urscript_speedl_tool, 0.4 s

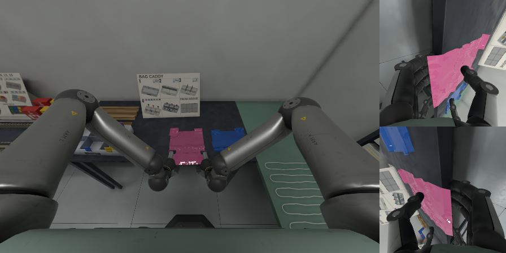R 71 671 325, -14 70 70, 0 71 -71, 54, tips 0 -49 145, 23 24 147, 0 23 147, -23 23 147. L -88 666 326, 13 70 70, 0 -71 71, 53, tips 0 47 145, 23 -23 147, 0 -23 147, -23 -23 147. Base. Head 0 49. Camera 1431, 0 75 66, 100 0 0

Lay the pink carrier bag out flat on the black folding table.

speedl(in_tool([-0.002, 0.004, -0.018, 0.00, 0.00, 0.00]), a=5) # right
rq_move(172) # right
set_thumb([0.000, 0.030, -0.002]) # right
set_index([0.000, -0.001, -0.005]) # right
set_middle([0.000, 0.002, -0.003]) # right
set_ring([0.000, 0.001, -0.003]) # right
speedl(in_tool([-0.004, -0.005, -0.015, 0.00, 0.00, 0.00]), a=5) # left
rq_move(181) # left
set_thumb([0.000, -0.034, -0.002]) # left
set_index([0.000, -0.002, -0.003]) # left
set_middle([0.000, 0.000, -0.002]) # left
set_ring([0.000, 0.000, -0.002]) # left
set_base([0.000, 0.000, 0.000])
set_head([0.00, 0.00])
